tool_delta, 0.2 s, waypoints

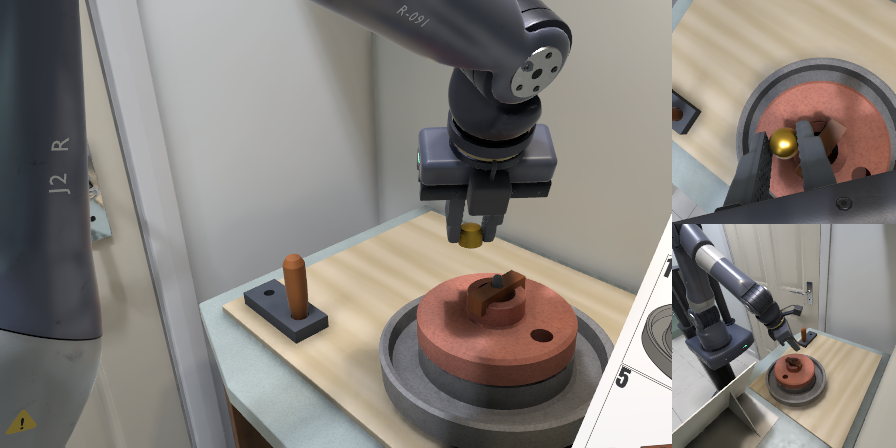R 112 299 565, -1 90 45, 100 3 -3, 23. Base. Camera 486, -3 45 89, 100 7 0

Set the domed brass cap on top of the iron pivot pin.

R480521507497500506477 B500500500
